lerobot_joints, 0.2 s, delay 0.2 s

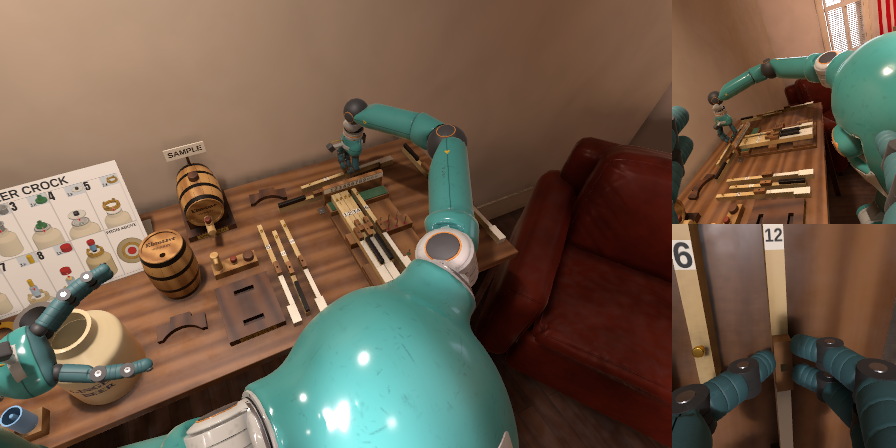R joints 103 78 -84 66 -81 72 -156, 627 -460 40, 15 -3 -99, 97 -21 15, 9, tips 0 -14 146, 12 12 148, -12 12 147. L joints 53 53 52 118 -33 96 -119, 279 273 393, -8 -99 -7, -93 10 -35, 126, tips 0 75 145, 12 -74 147, -12 -74 147. Torso joints 387. Base. Camera -116 203 893, 51 -42 -75, -64 -77 0
{"right_j1.pos": 102.9, "right_j2.pos": 78.2, "right_j3.pos": -84.2, "right_j4.pos": 66.4, "right_j5.pos": -81.3, "right_j6.pos": 71.9, "right_j7.pos": -156.3, "right_grip.pos": 7, "right_thumb_x.pos": 0.0, "right_thumb_y.pos": -14.0, "right_thumb_z.pos": 146.1, "right_index_x.pos": 11.5, "right_index_y.pos": 12.3, "right_index_z.pos": 147.5, "right_middle_x.pos": -11.5, "right_middle_y.pos": 12.5, "right_middle_z.pos": 147.1, "left_j1.pos": 52.9, "left_j2.pos": 52.6, "left_j3.pos": 51.9, "left_j4.pos": 117.8, "left_j5.pos": -33.3, "left_j6.pos": 95.6, "left_j7.pos": -119.4, "left_grip.pos": 100, "left_thumb_x.pos": 0.0, "left_thumb_y.pos": 75.1, "left_thumb_z.pos": 145.4, "left_index_x.pos": 11.5, "left_index_y.pos": -74.1, "left_index_z.pos": 146.5, "left_middle_x.pos": -11.5, "left_middle_y.pos": -74.1, "left_middle_z.pos": 146.5, "t1.pos": 386.7, "forward.pos": 0.0, "left.pos": 0.0, "turn_left.pos": 0.0}

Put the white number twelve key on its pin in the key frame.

{"right_j1.pos": 103.1, "right_j2.pos": 78.4, "right_j3.pos": -84.1, "right_j4.pos": 66.5, "right_j5.pos": -81.3, "right_j6.pos": 72.2, "right_j7.pos": -156.3, "right_grip.pos": 0, "right_thumb_x.pos": 0.0, "right_thumb_y.pos": -1.4, "right_thumb_z.pos": 140.0, "right_index_x.pos": 11.5, "right_index_y.pos": 1.4, "right_index_z.pos": 142.1, "right_middle_x.pos": -11.5, "right_middle_y.pos": 3.4, "right_middle_z.pos": 143.1, "left_j1.pos": 52.9, "left_j2.pos": 52.6, "left_j3.pos": 51.9, "left_j4.pos": 117.8, "left_j5.pos": -33.3, "left_j6.pos": 95.6, "left_j7.pos": -119.4, "left_grip.pos": 100, "left_thumb_x.pos": 0.0, "left_thumb_y.pos": 75.2, "left_thumb_z.pos": 145.4, "left_index_x.pos": 11.5, "left_index_y.pos": -74.1, "left_index_z.pos": 146.5, "left_middle_x.pos": -11.5, "left_middle_y.pos": -74.1, "left_middle_z.pos": 146.5, "t1.pos": 386.6, "forward.pos": -0.1, "left.pos": -0.1, "turn_left.pos": 0.0}
